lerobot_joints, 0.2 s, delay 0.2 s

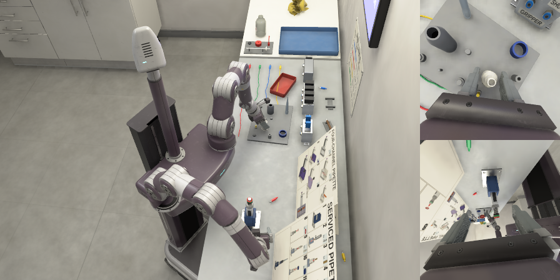R joints 0 43 25 74 -143 -77 29, 417 -55 226, -48 58 -66, -77 -64 -1, 94. L joints 108 32 59 79 103 24 21, 28 575 55, 30 35 -89, 76 -64 0, 45. Torso joints 775. Base. Camera 866 -647 1707, -47 44 -76, 76 64 -10
{"right_j1.pos": -0.4, "right_j2.pos": 42.6, "right_j3.pos": 24.7, "right_j4.pos": 74.3, "right_j5.pos": -143.2, "right_j6.pos": -77.1, "right_j7.pos": 28.9, "right_grip.pos": 100, "left_j1.pos": 108.0, "left_j2.pos": 32.0, "left_j3.pos": 59.4, "left_j4.pos": 78.9, "left_j5.pos": 102.6, "left_j6.pos": 23.9, "left_j7.pos": 21.3, "left_grip.pos": 48, "t1.pos": 774.9, "forward.pos": 0.0, "left.pos": 0.0, "turn_left.pos": 0.0}

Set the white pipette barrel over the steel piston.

{"right_j1.pos": -0.5, "right_j2.pos": 42.6, "right_j3.pos": 24.7, "right_j4.pos": 74.3, "right_j5.pos": -143.2, "right_j6.pos": -77.1, "right_j7.pos": 28.9, "right_grip.pos": 100, "left_j1.pos": 108.0, "left_j2.pos": 31.8, "left_j3.pos": 59.9, "left_j4.pos": 78.7, "left_j5.pos": 103.3, "left_j6.pos": 24.0, "left_j7.pos": 21.0, "left_grip.pos": 21, "t1.pos": 774.9, "forward.pos": -0.2, "left.pos": 0.0, "turn_left.pos": 0.0}
